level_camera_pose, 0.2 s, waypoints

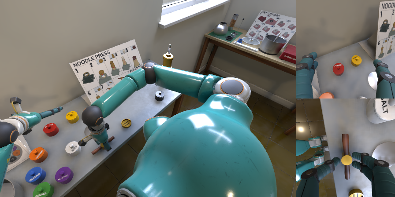R -180 655 313, -3 100 4, -71 -5 70, 27, tips 0 -22 144, 12 23 146, -12 22 146. L -418 493 366, -23 60 77, 96 0 29, 126, tips 0 75 145, 12 -74 147, -12 -74 147. Base. Camera 691, 3 73 68, 100 -5 0
R455664328497600504429495570027t500500500i500500500m500500500 L395623341477560577596500529126t500500500i500500500m500500500 B500500500

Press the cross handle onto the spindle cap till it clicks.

R455665328497600504429495570029t500498502i500501501m500502501
